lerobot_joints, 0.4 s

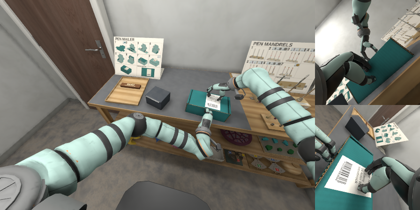R joints 67 41 -37 66 102 -79 -14, 645 -172 927, 8 -3 -100, 50 87 2, 40, tips 10 13 105, 17 65 105, 3 65 105. L joints 74 4 -92 76 6 -106 142, 539 -138 887, 82 -9 -57, -57 6 -82, 22, tips 12 -22 105, 18 -56 105, 4 -56 105. Torso joints 230. Base. Camera 147 20 1354, 65 19 -74, 24 -97 -3
{"right_j1.pos": 66.5, "right_j2.pos": 41.2, "right_j3.pos": -37.1, "right_j4.pos": 66.4, "right_j5.pos": 101.9, "right_j6.pos": -79.0, "right_j7.pos": -13.8, "right_grip.pos": 49, "right_thumb_x.pos": 10.2, "right_thumb_y.pos": 13.0, "right_thumb_z.pos": 104.5, "right_index_x.pos": 17.3, "right_index_y.pos": 65.4, "right_index_z.pos": 105.2, "right_middle_x.pos": 3.2, "right_middle_y.pos": 65.3, "right_middle_z.pos": 104.9, "left_j1.pos": 73.8, "left_j2.pos": 3.7, "left_j3.pos": -91.8, "left_j4.pos": 76.5, "left_j5.pos": 6.0, "left_j6.pos": -106.2, "left_j7.pos": 142.4, "left_grip.pos": 27, "left_thumb_x.pos": 12.4, "left_thumb_y.pos": -21.9, "left_thumb_z.pos": 104.6, "left_index_x.pos": 17.8, "left_index_y.pos": -56.3, "left_index_z.pos": 105.1, "left_middle_x.pos": 3.9, "left_middle_y.pos": -55.8, "left_middle_z.pos": 104.8, "t1.pos": 230.5, "forward.pos": 0.0, "left.pos": 0.0, "turn_left.pos": 0.0}

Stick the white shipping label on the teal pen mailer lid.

{"right_j1.pos": 61.8, "right_j2.pos": 45.0, "right_j3.pos": -37.5, "right_j4.pos": 77.6, "right_j5.pos": 100.2, "right_j6.pos": -77.7, "right_j7.pos": -7.8, "right_grip.pos": 49, "right_thumb_x.pos": 14.4, "right_thumb_y.pos": 13.7, "right_thumb_z.pos": 104.3, "right_index_x.pos": 17.6, "right_index_y.pos": 65.4, "right_index_z.pos": 105.3, "right_middle_x.pos": 3.2, "right_middle_y.pos": 65.5, "right_middle_z.pos": 104.9, "left_j1.pos": 73.9, "left_j2.pos": 3.7, "left_j3.pos": -91.7, "left_j4.pos": 76.4, "left_j5.pos": 6.1, "left_j6.pos": -106.1, "left_j7.pos": 142.4, "left_grip.pos": 27, "left_thumb_x.pos": 12.5, "left_thumb_y.pos": -22.0, "left_thumb_z.pos": 104.6, "left_index_x.pos": 17.8, "left_index_y.pos": -55.8, "left_index_z.pos": 105.2, "left_middle_x.pos": 3.9, "left_middle_y.pos": -55.8, "left_middle_z.pos": 104.8, "t1.pos": 229.8, "forward.pos": -0.1, "left.pos": 0.0, "turn_left.pos": 0.0}
